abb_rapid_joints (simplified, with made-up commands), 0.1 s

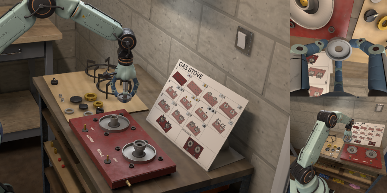R joints 17 35 78 3 59 -86, 552 -165 128, 1 0 -100, 37 93 1, 53, tips 0 -34 146, 30 17 146, -31 17 146. Torso joints 273. Base. Camera -149 -1677 988, 42 79 -46, 90 -44 7
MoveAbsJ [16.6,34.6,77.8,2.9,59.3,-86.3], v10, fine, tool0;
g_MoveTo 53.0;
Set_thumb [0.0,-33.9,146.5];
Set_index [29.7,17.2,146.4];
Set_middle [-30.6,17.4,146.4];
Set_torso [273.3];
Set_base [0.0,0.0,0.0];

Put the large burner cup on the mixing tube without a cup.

MoveAbsJ [21.4,31.8,83.5,3.4,56.9,-91.6], v400, fine, tool0;
g_MoveTo 38.1;
Set_thumb [0.0,-24.0,143.7];
Set_index [16.7,9.9,142.6];
Set_middle [-18.1,10.2,142.6];
Set_base [-0.1,0.1,0.0];
